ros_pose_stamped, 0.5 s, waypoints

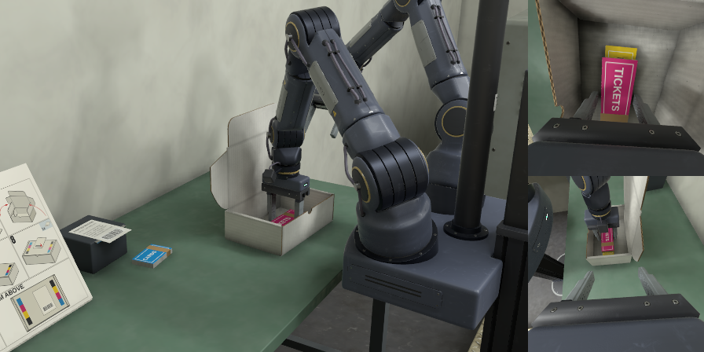R 461 -244 983, 0 67 -74, 100 0 0, 80. L 424 -23 809, 0 0 -100, 100 2 0, 64. Base. Camera -388 1267 1483, 53 -78 -34, -82 -57 1
right_pose: {position: {x: 0.4614, y: -0.2443, z: 0.9830}, orientation: {x: -0.658, y: -0.661, z: -0.254, w: 0.255}}
right_gripper: {position: 0.0803}
left_pose: {position: {x: 0.4242, y: -0.0229, z: 0.8087}, orientation: {x: -0.701, y: -0.713, z: 0.000, w: 0.001}}
left_gripper: {position: 0.0636}
base: {forward: 0.0000, left: 0.0000, turn_left: 0.000}

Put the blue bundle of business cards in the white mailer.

right_pose: {position: {x: 0.4614, y: -0.2443, z: 0.9831}, orientation: {x: -0.658, y: -0.661, z: -0.253, w: 0.255}}
left_pose: {position: {x: 0.4245, y: -0.0233, z: 0.8243}, orientation: {x: -0.702, y: -0.713, z: 0.000, w: 0.000}}
left_gripper: {position: 0.0714}
base: {forward: -0.0001, left: -0.0001, turn_left: 0.000}
